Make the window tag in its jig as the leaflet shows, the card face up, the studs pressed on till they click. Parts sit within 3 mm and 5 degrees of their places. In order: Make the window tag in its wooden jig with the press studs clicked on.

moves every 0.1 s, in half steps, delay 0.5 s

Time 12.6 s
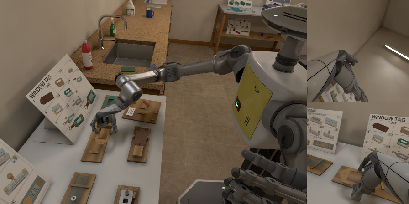C536 R459669417493588453400497509030t515520623i517582625m507548570r489545562e536639513 L541565300420496560555537575104t509510633i525388635m507387635r489387631e607662280

R550522512t499504499
R528518505t499504499
R513508502t499504499
Rt499504499
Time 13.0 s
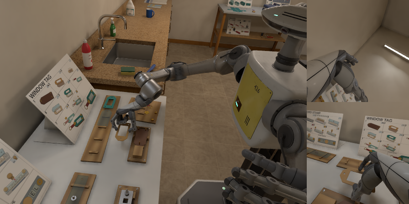C536 R479670423491588453401496511030t514520623i517582625m507548570r489545562e548643523 L541565300420496560555537575104t509510633i525388635m507387635r489387631e606663280

Rt499504499
Rt499504499
R505500502t499504499
R514502501t499504499
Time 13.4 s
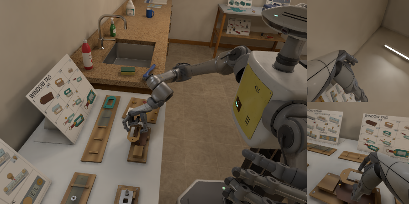C536 R488674425491588453401496512030t515520623i517582625m507548570r489545562e552645526 L541565300420496560555537575104t509510633i525388635m507387635r489387631e606662279

R523502501498500501500t499504500
R530500500t499504500
R530500500t499504500
R524500498t499504499
R516502500t499504499
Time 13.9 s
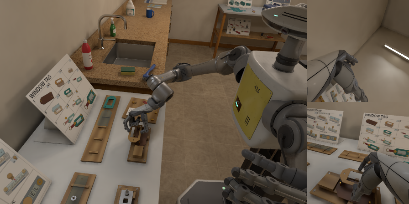C536 R490675425491588453401497512030t515519623i517582625m507548570r489545562e553645526 L541565300420497560555537575104t509510633i525388635m507387635r489387631e606662279

R509502500t499504499
R505502502t499504499
R503504501t499504499
R503506501t499504499
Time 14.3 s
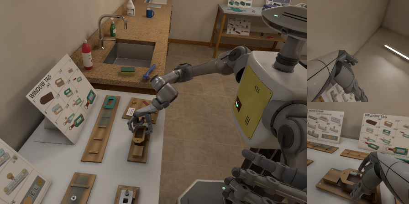C536 R495675424491587452401496512030t514520623i517582625m507548570r489545562e555647527 L541565300420496560555537575104t509510633i525388635m507387635r489387631e606662279

R503506501t499504499
R504506503t499504499
R502506504t499504499
R501508502t499504499
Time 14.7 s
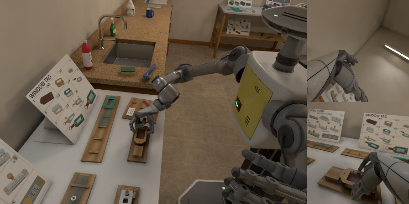C536 R496676424491587452401496512030t514519623i517582625m507548570r489545562e556647527 L541565300420497560555537575104t509510633i525388635m507387635r489387631e606662279

R501506502t499504499
R503506501t499504500
R503506501t499504500
R503506501t499504500
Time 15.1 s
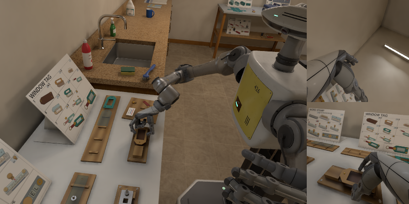C536 R496678424491587452401496512030t515519623i517582625m507548570r489545562e557648527 L541565300420496560555537575104t509510633i525388635m507387635r489387631e606662279

R501504502499500498500t499504499
Rt499504500
Rt499503500
Rt499503500
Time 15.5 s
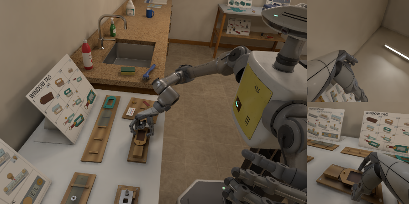C536 R496679424491587452401496512030t515520623i517582625m507548570r489545562e557649527 L541565300420497560555537575104t509510633i525388635m507387635r489387631e606662279

R501504502500502500500t499503500
Rt499504500
R501504502500500500500t499503500
Rt499503500i501495499
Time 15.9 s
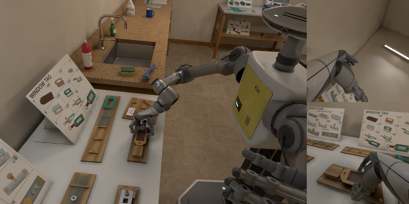C536 R496679424492587452401498512030t515520623i517582625m507548570r489545562e557648527 L541565300420496560555537575104t509510633i525388635m507387635r489387631e606662280

Rt499503500
R501498502t499503500
Rt499503500
Rt499504500
Rt499504499
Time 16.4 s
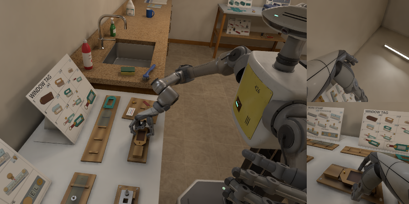C536 R496679424493587452401498512030t515520622i517583625m507548570r489545562e557648527 L541565300420496560555537575104t509510633i525388635m507387635r489387631e606662280

Rt499504500i500496499
Rt500502500i500498500
Rt500499500i500500501
Rt500499501i500501501
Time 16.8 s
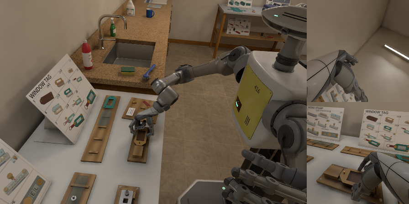C536 R496679424493587452401498512030t515520623i517582625m507548570r489545562e557648527 L541565300420496560555537575104t509510633i525388635m507387635r489387631e606662279

Ri500501501
Rt499498501i500502501
Ri500501501
Rt499497502
R503498501t500498500i499501499m500499506r500498505
R500488509t500502499i499498497m500499511r500498509
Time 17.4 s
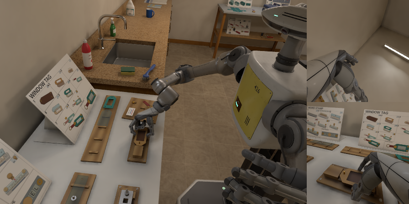C536 R496679424493587452401498512030t515520623i517583626m507548570r489545562e557648527 L541565300420497560555537575104t509510633i525388635m507387635r489387631e606662279

R497472520i500497497
R489460551i500496498
R483460582500504500500t500502499i500497499
R477468605496506500500i500496500
R477478613491506500500
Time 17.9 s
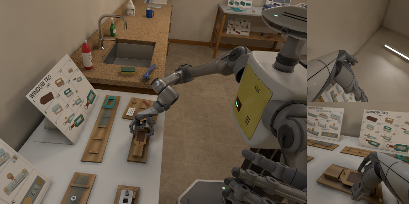C536 R496678425493587452401498512030t514519624i516584625m507547575r490544567e557648527 L541565300420496560555537575104t509510633i525388635m507387635r489387631e606662280

R474488616489504501500t500501500e568442568
R474494616491506500500t500501500i500498500m500500499e565444558
R475500614500506500500t500499500i500500499m500499500e552446547
R474504612508506498500t500501500i500501500m500499500
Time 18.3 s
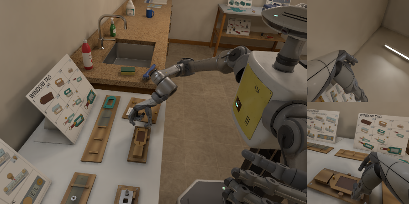C536 R492671439491587451401498514025t515522622i517579623m507547580r489543571e561637538 L541565300420496560555537575104t509510633i525388635m507387635r489387631e606662280

R474508600514506497500i500501500m500500501
R476514590519508497500t500502500
R483518566516506496500m500501500
R491520541510504497500
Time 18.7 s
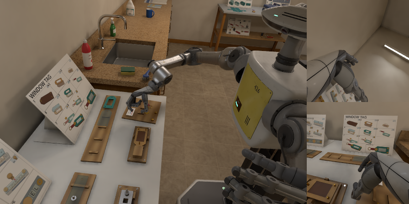C536 R487669463489585448402499518023t515523622i517576624m507547580r489543571e574625551 L541565300420496560555537575104t509510633i525388635m507387635r489387631e606662280

R496514518
hold
R502500499
hold
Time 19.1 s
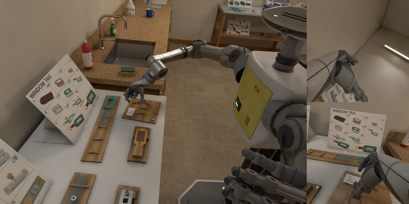C536 R482673482490590458403500522022t515524622i517577624m507547581r489543571e577617554 L541565301420497560555537575104t509510633i525388635m507387635r489387631e606662279

hold
hold
R501508493
R500516487
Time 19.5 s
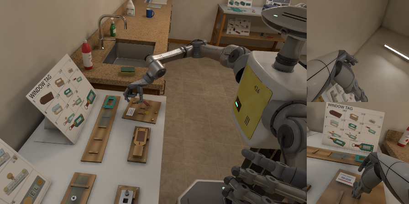C536 R481675484490591459403499523022t515524622i517577624m507547580r489543571e577618554 L541565300420497560555537575104t509510633i525388635m507387635r489387631e606662279

R498522483
R498524483
R499524485
R499522489
R500518496
R502512499
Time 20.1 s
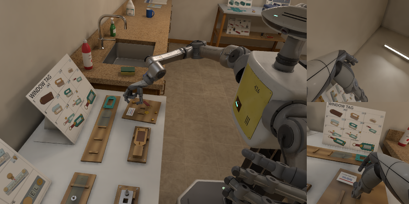C536 R481677482490591459403499523022t515524622i517577624m507547580r489543571e576620553 L541565301420497560555537575104t509510633i525388635m507387635r489387631e606662279

R502506499
R502504499
hold
hold
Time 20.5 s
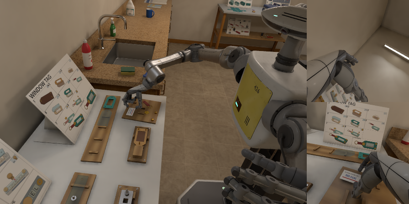C536 R480682479490591459403500523022t515524622i517577624m507547580r489543571e575624551 L541565300420497560555537575104t509510633i525388635m507387635r489387631e606662279

Rt500502500i500498500
Rt501505500i501495500
hold
Rt501505500i501495500
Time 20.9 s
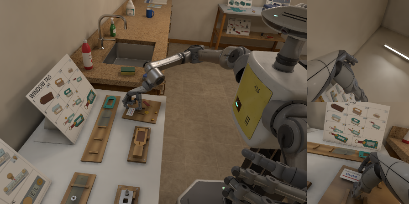C536 R480684479490591459403499523022t515524622i517577624m507547580r489543571e575625551 L541565300420497560555537575104t509510633i525388635m507387635r489387631e606662279

Rt500501500i500499500
Rt500502499i500498499m500500498r500500498
Rm500500496r500500497
Rt500503499i500497499r500500497
R502498499m500500497r500500497
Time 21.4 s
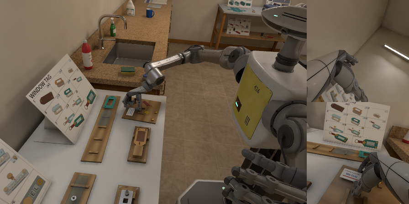C536 R480684479490591459403499523016t516528622i518573624m507547580r489543571e575625551 L541565300420497560555537575104t509510633i525388635m507387635r489387631e606662279

Rm500500497r500501497
hold
R503496501
hold
R503496501
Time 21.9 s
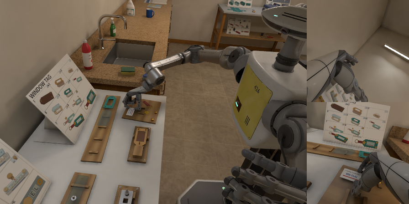C536 R480684479490591459403499523015t516529622i518572623m507547576r489544568e575625551 L541565300420497560555537575104t509510633i525388635m507387635r489387631e606662279

R502496499
R502494499
R500490500
R501486502
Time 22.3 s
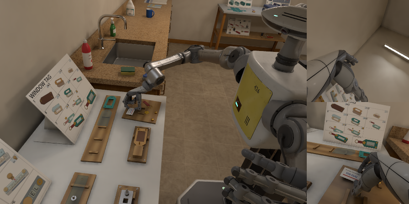C536 R480683479490591459403499523015t516529622i518572623m507547574r489545566e575625551 L541565300420497560555537575104t509510633i525388635m507387635r489387631e606662279

R503482501
R503476501
R500474500
R500476500
